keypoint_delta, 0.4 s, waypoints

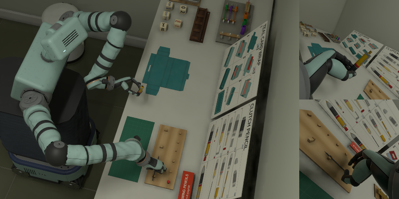R 63 1745 753, -1 100 0, 97 0 -24, 7, tips 14 25 91, 15 54 92, 5 36 62. L -12 1658 1089, 75 26 -61, -63 1 -77, 10, tips 12 -28 104, 17 -50 105, 3 -50 104. Base. Camera 1777, 2 84 54, 100 -2 0

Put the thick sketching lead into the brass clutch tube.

R500521499505501500496501502t500500500i500500500m500500500 L500500500506500508494500492t503478491i500515494m501507496 B500500500
